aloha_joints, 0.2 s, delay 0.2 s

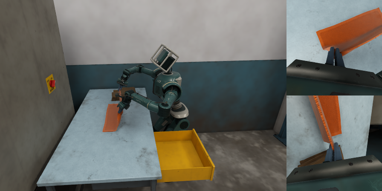R joints 95 57 -85 117 -105 84 -30, 484 -225 970, 42 1 -91, 91 1 42, 3. L joints 90 68 -81 116 89 -67 9, 482 236 968, 40 -32 -86, -63 -78 0, 5. Torso joints 327. Base. Camera 448 1542 1686, -11 -91 -41, -99 13 -1
[1.572, 1.193, -1.422, 2.020, 1.550, -1.168, 0.164, 0.05, 1.653, 0.994, -1.477, 2.049, -1.828, 1.471, -0.519, 0.03, 0.327, 0.000, 0.000, 0.000]

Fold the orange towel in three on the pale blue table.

[1.507, 1.263, -1.450, 2.131, 1.556, -1.180, 0.161, 0.00, 1.580, 1.065, -1.510, 2.200, -1.860, 1.466, -0.431, 0.01, 0.327, 0.000, 0.000, 0.000]
